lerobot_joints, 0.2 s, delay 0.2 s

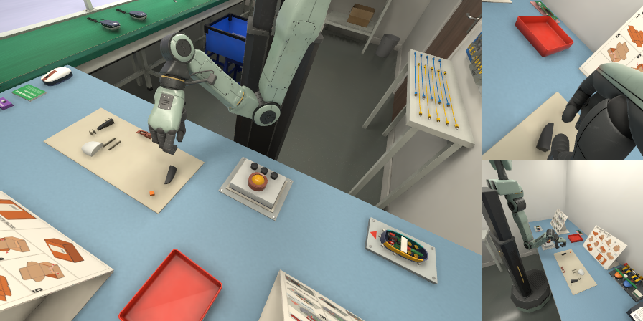R joints 75 1 132 37 -111 -45, 289 -307 116, 1 1 -100, 99 -17 1, 9, tips 22 36 129, 23 77 131, 8 53 90, -13 48 80. Torso joints 631. Base. Camera 746 -151 621, -64 6 -76, -4 99 11
{"j1.pos": 75.2, "j2.pos": 0.6, "j3.pos": 132.3, "j4.pos": 37.0, "j5.pos": -111.2, "j6.pos": -44.6, "grip.pos": 8, "thumb_x.pos": 22.4, "thumb_y.pos": 36.2, "thumb_z.pos": 128.8, "index_x.pos": 23.4, "index_y.pos": 76.5, "index_z.pos": 130.5, "middle_x.pos": 8.2, "middle_y.pos": 52.6, "middle_z.pos": 89.7, "ring_x.pos": -13.2, "ring_y.pos": 48.3, "ring_z.pos": 79.7, "t1.pos": 630.8, "forward.pos": 0.0, "left.pos": 0.0, "turn_left.pos": 0.0}

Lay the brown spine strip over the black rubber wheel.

{"j1.pos": 87.7, "j2.pos": 5.4, "j3.pos": 123.2, "j4.pos": 35.2, "j5.pos": -107.8, "j6.pos": -47.5, "grip.pos": 8, "thumb_x.pos": 22.1, "thumb_y.pos": 36.0, "thumb_z.pos": 129.4, "index_x.pos": 23.3, "index_y.pos": 76.0, "index_z.pos": 130.7, "middle_x.pos": 8.2, "middle_y.pos": 52.7, "middle_z.pos": 89.8, "ring_x.pos": -13.3, "ring_y.pos": 48.3, "ring_z.pos": 79.6, "t1.pos": 630.8, "forward.pos": 0.1, "left.pos": 0.0, "turn_left.pos": 0.0}
